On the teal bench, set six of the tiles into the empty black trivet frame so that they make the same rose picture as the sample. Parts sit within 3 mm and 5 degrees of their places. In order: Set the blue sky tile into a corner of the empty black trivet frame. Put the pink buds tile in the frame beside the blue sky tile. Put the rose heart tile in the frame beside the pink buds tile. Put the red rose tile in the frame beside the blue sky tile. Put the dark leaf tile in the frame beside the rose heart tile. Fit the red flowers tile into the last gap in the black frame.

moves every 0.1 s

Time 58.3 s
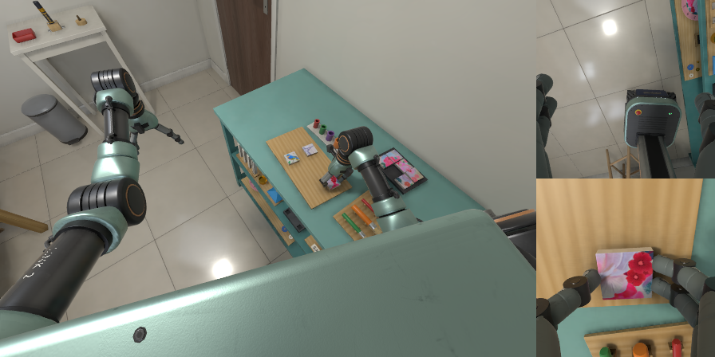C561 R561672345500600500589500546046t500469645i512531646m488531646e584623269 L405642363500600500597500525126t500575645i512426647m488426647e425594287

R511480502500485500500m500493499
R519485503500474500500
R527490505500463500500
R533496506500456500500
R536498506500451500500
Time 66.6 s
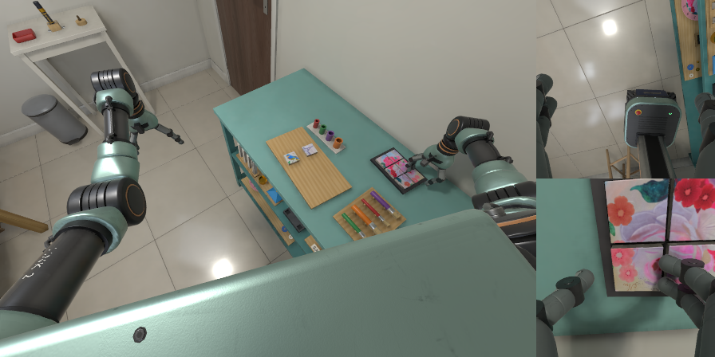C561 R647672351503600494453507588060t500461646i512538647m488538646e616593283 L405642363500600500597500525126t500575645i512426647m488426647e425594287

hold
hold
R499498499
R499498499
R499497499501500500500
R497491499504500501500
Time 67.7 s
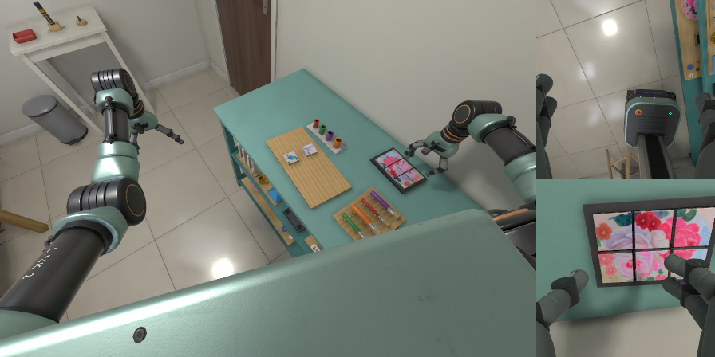C561 R635655354501600501453500588070t500456646i512543647m488543646e626581276 L405642363500600500597500525126t500575645i512426647m488426647e424594287

R463467507
R474477505
R487488501
hold
R499498498
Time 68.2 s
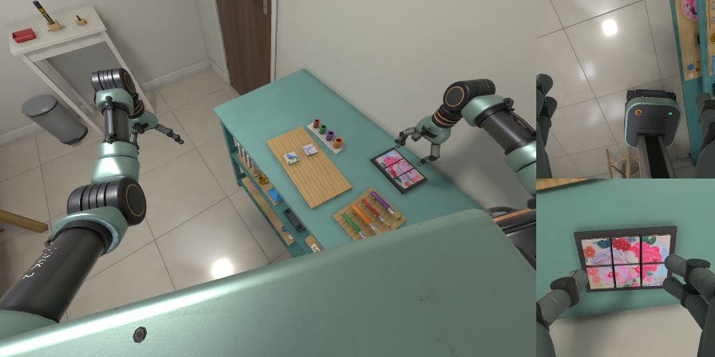C561 R623645357501600500453500588071t500456646i512543647m488543646e627579277 L405642363500600500597500525126t500575645i512426647m488426647e425594287

hold
hold
hold
hold
hold
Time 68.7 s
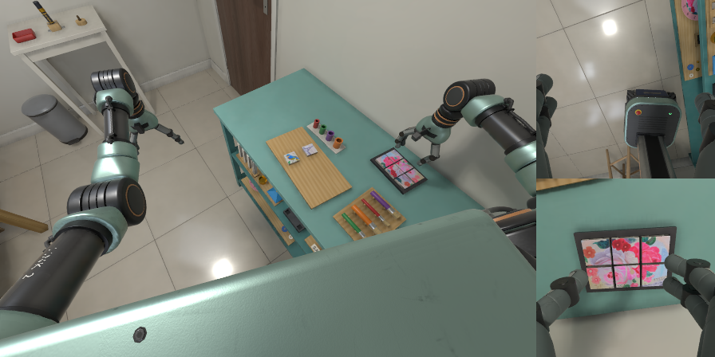C561 R623644357501600500453500588071t500456646i512543647m488543646e627579277 L405642363500600500597500525126t500575645i512426647m488426647e425594286

hold
hold
hold
hold
hold
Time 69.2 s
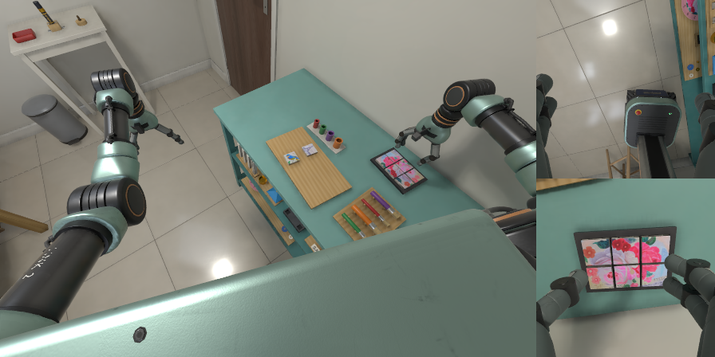C561 R623645357500600500453500588071t500456646i512543647m488543646e627579277 L405642363500600500597500525126t500575645i512426647m488426647e425594287

done
